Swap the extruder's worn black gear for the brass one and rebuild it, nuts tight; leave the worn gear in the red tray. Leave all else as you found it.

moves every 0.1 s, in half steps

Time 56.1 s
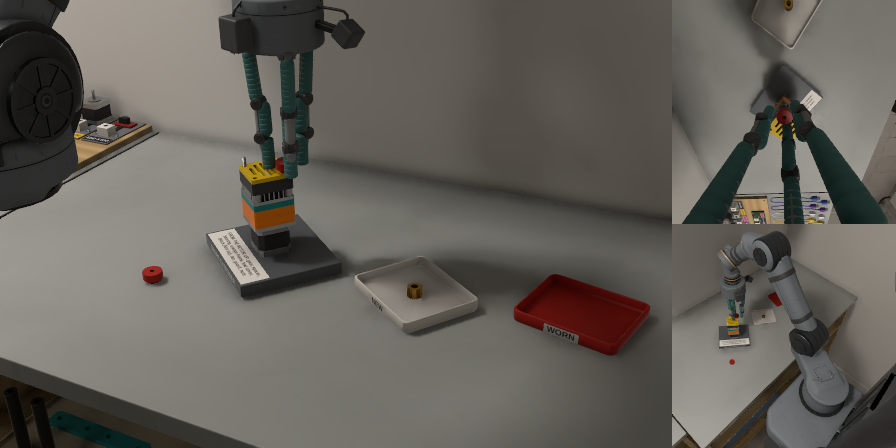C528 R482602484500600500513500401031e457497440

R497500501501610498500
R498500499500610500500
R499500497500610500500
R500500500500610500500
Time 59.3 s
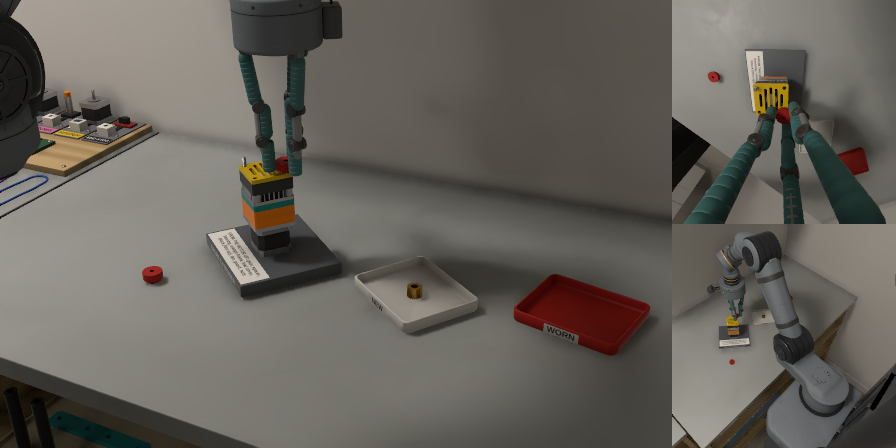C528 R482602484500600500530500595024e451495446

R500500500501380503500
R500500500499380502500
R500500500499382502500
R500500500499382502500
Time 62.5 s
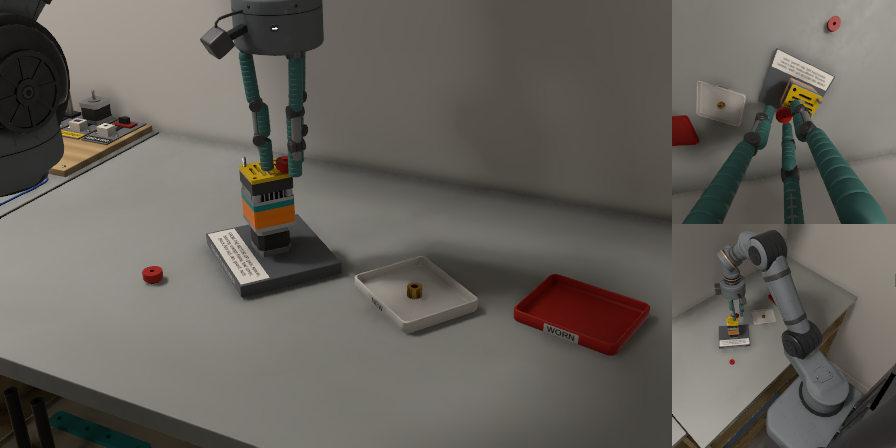C528 R482602484500600500401500513031e455496443

R500500500500618500500
R500500500500618500500
R500500500498618499500
R500500500499618497500
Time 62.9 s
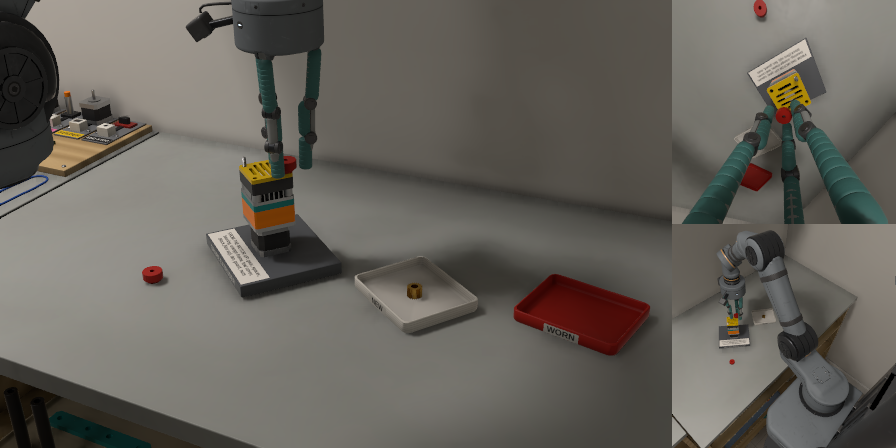C528 R482602484499600500447500585031e454496444

R500500500501620498500
R500500500501620498500
R500500500501618498500e496500501
R498500499499618497500
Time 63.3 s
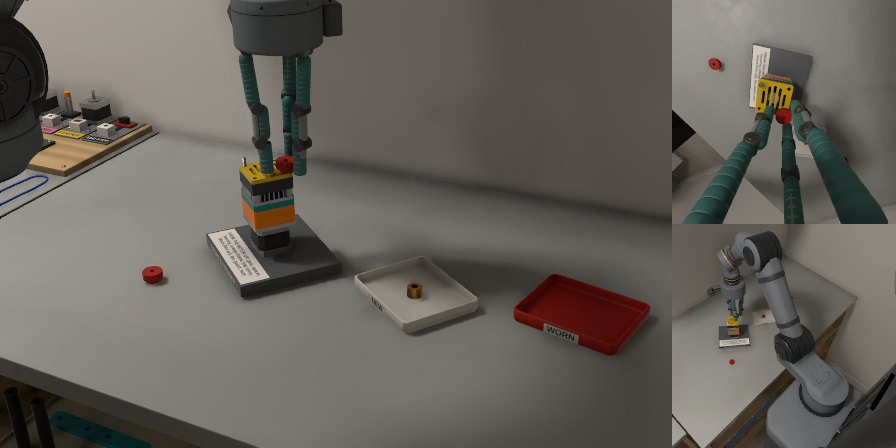C528 R482602484500600500533500594031e452495445

R501500498500618500500
R500500500500620500500
R500500500501620498500
R499500502499618497500
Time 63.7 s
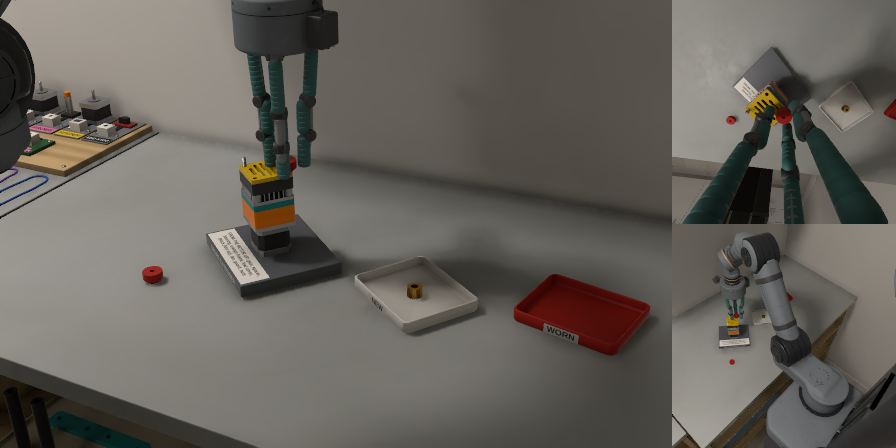C528 R482602484500600500594500533031e450496446

R500498500498610499500
R500500500500570500500
R500500500500516500484
R500500500500452500500
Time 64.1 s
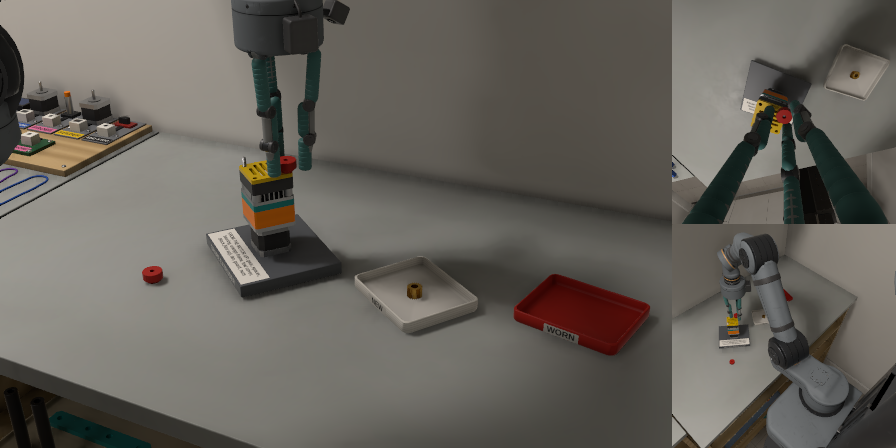C528 R482602484500600500600500498028e449496447

R500500500500404500500
R500500500500384500500
R500500500500382500500
R500500500500382500500
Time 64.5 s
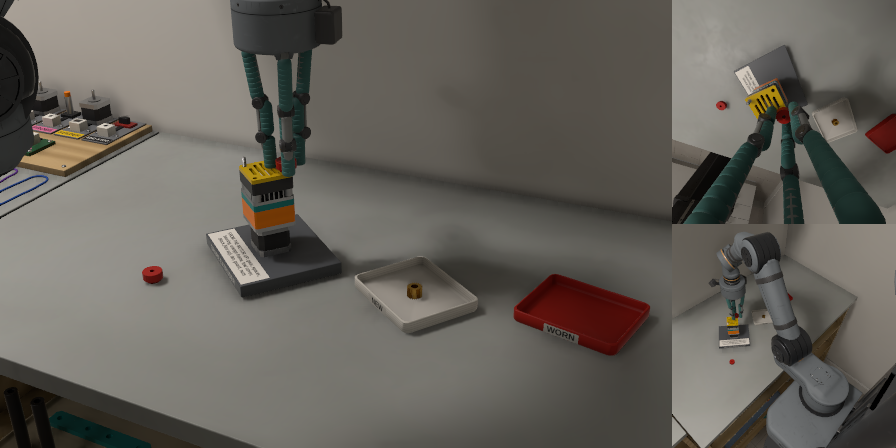C528 R482602484500600500567500574023e450495446

R500500500499380502500
R500500500499380502500
R500500500499382502500
R500500500499382502500
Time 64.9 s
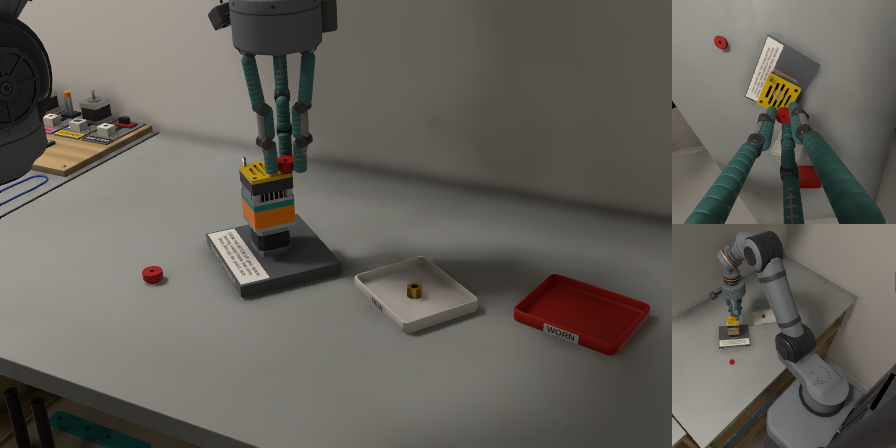C528 R481602484501600500485500599023e452495445

R500500500499380502500
R500500500499380502500
R500500500499382504500
R500500500497382503500
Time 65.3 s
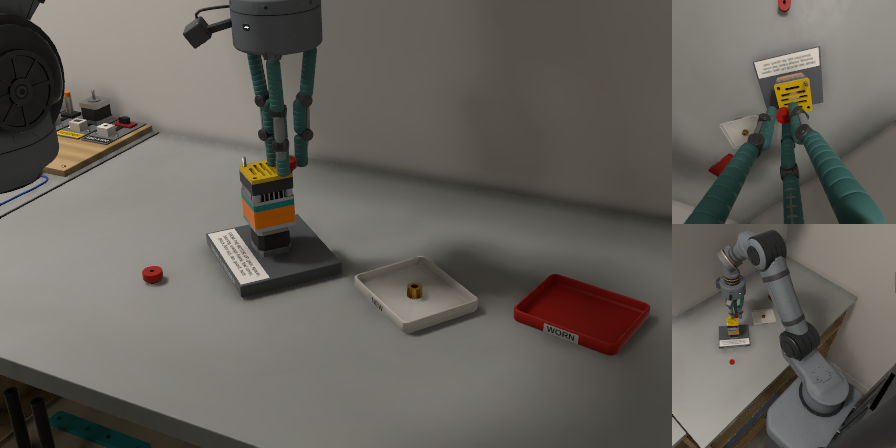C528 R481602484501600500419500559023e454495443

R500500500497380501500
R500500500499380502500
R502500501499382502500
R502500501499382502500
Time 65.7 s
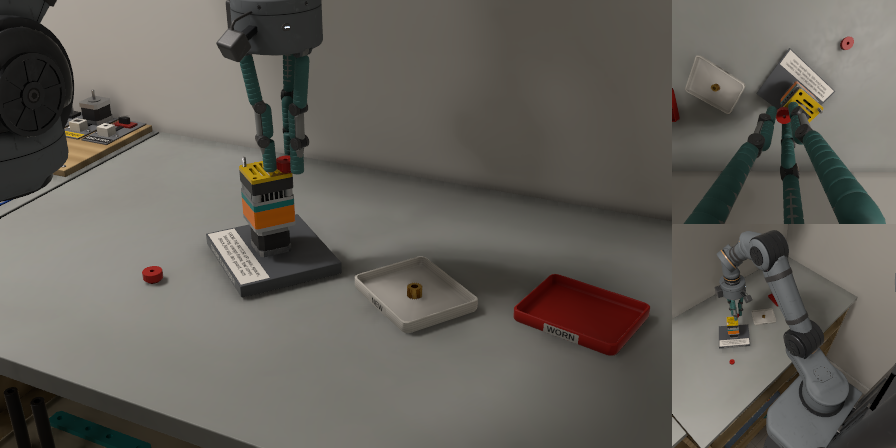C528 R481601484500600500403500474023e455496442

R502500501499380502500
R502500501500380500500
R502500501500380500500
R502500501500382500500
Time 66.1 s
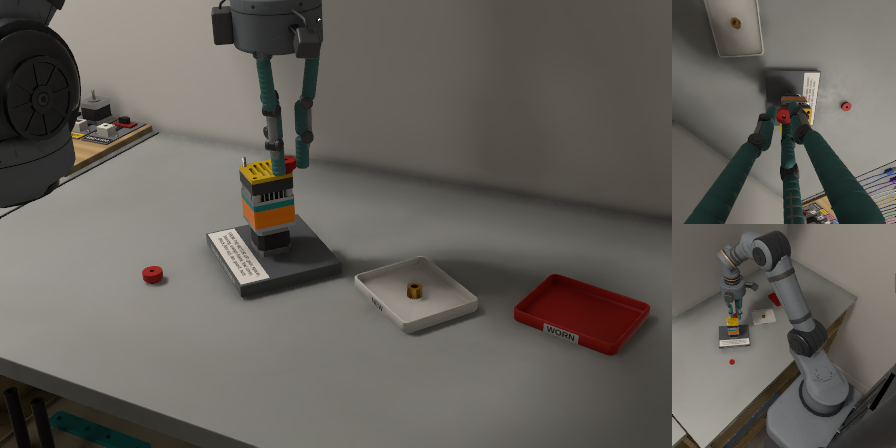C528 R481601484500600500470500405023e457497440

R502500501500382500500
R502500501499380502500
R502500501499388502500
R502500501500430500500
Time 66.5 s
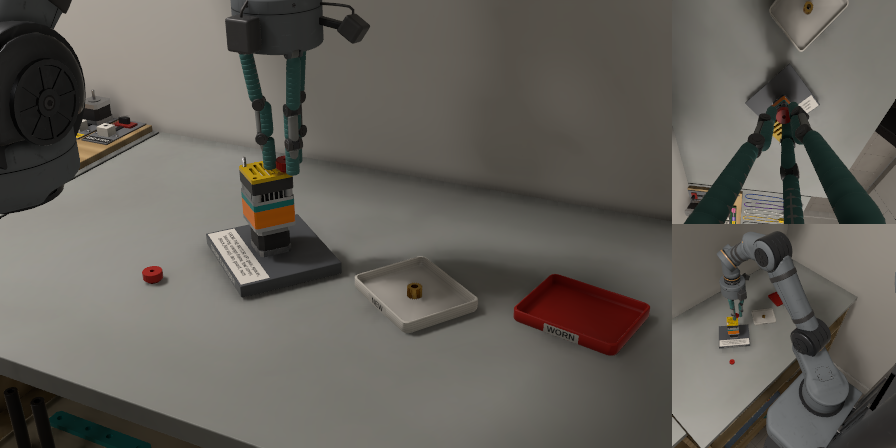C528 R481601484500600500550500413023e458497439

hold
R502500501500496500500
hold
hold
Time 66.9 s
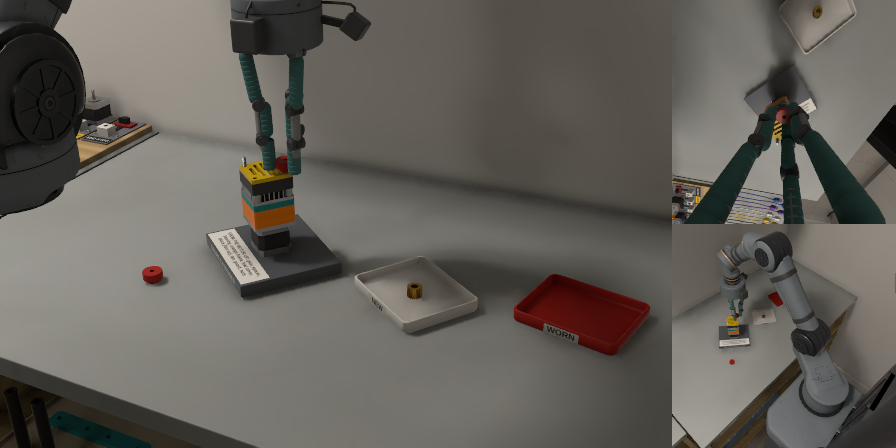C528 R481601484500600500554500416023e458498439

R502500501500546500510
R502500501500594500508
R499500502501612498500
R497502503501612498500
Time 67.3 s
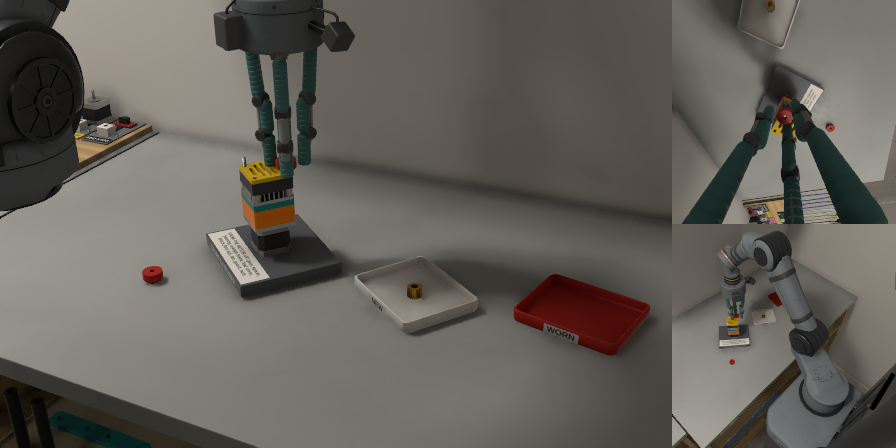C528 R482601484500600500492501400031e457497440

R498500499500610500500
R499500497500610500500
R501500498498612499500
R500500500498612499500
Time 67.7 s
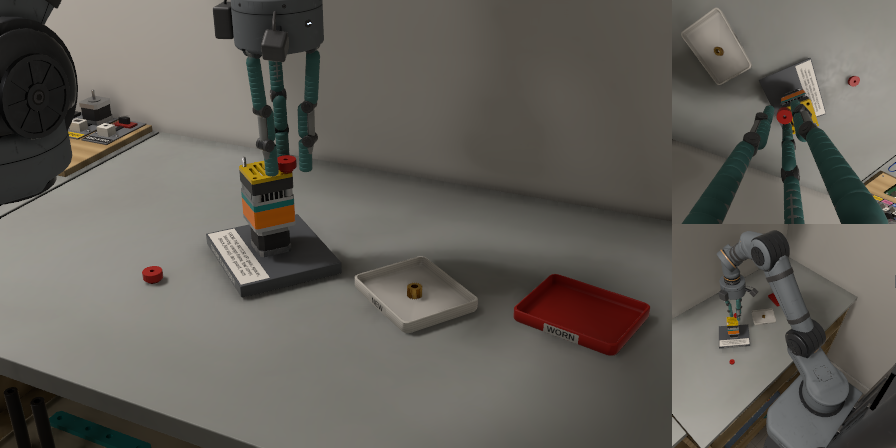C528 R482601484500600500421500439031e456496441

R499500502500610500500
R499500502501610498500
R500500500501610498500
R498500499501610498500
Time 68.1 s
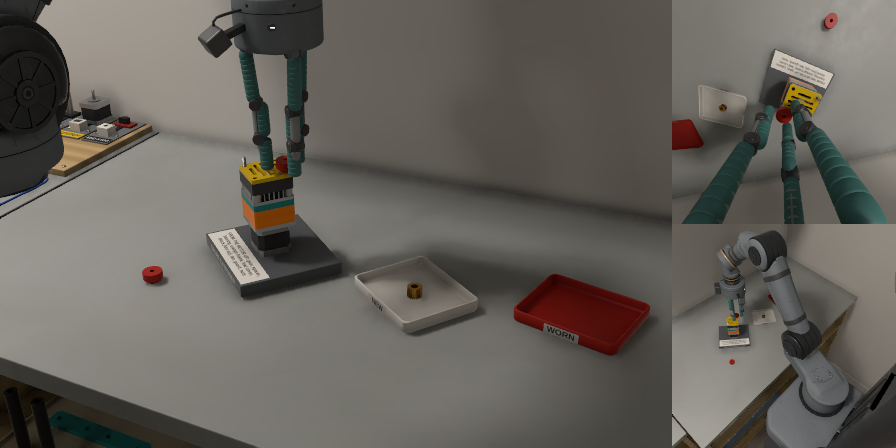C528 R482602484500600500401500517031e455496443

R498500499500610500500
R500500500500610500500
R502500501501612498500
R500500500501612498500
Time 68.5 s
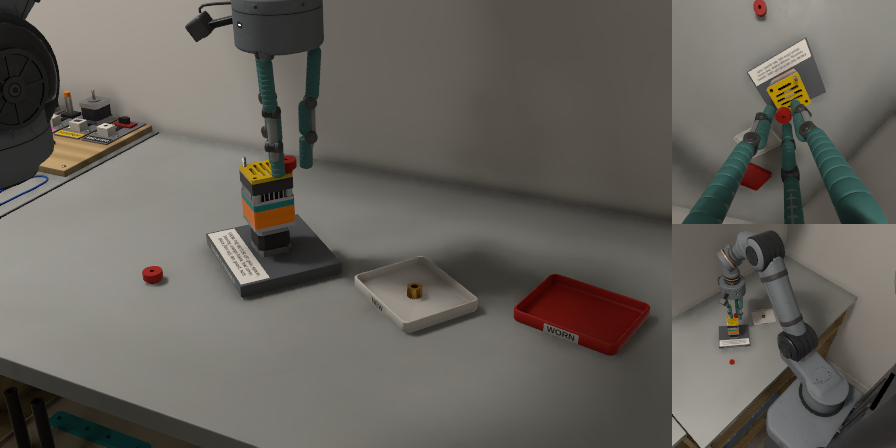C528 R482602484500600500447500585031e453495444

R500500500500610500500e497500501
R500500500498610499500
R501500498498610499500
R500500500501610498500
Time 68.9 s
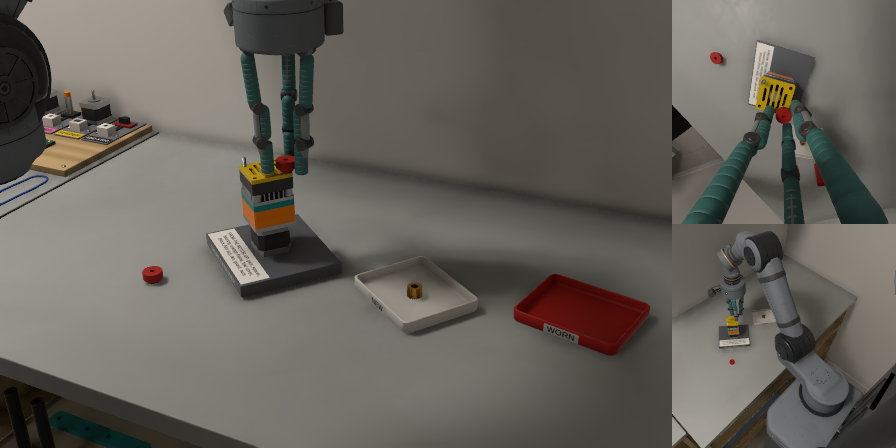C528 R482602484499600500526500596031e452496445

R497500501501610498500
R500500500501612498500
R500500500498612499500
R500500500498610499500
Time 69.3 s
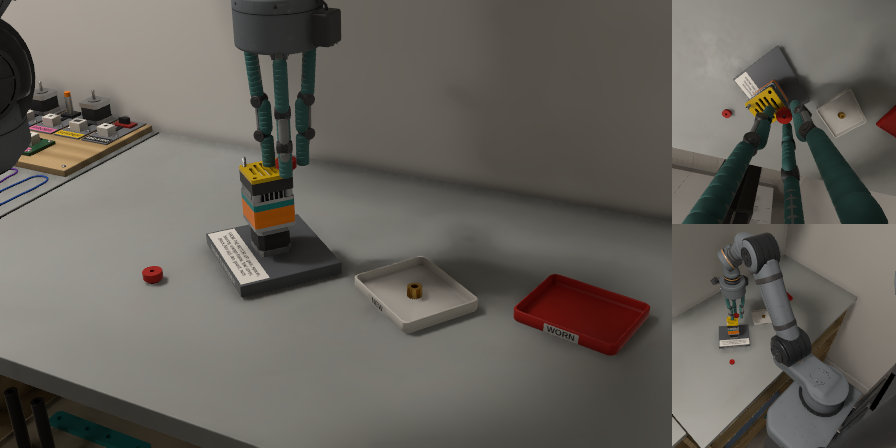C528 R482602484499600500589501545031e450496446

R500500500499610497500
R500500500501610498500
R500500500501610498500
R500500500498604499500
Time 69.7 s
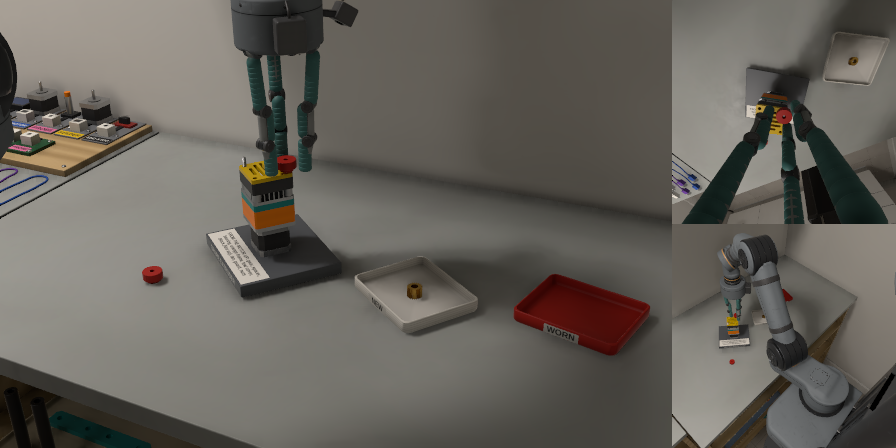C528 R482602484500600500594500465031e448496447

R500500500498564499500
R500500500500514500484
R500500500500454500500
R500500500500406500500
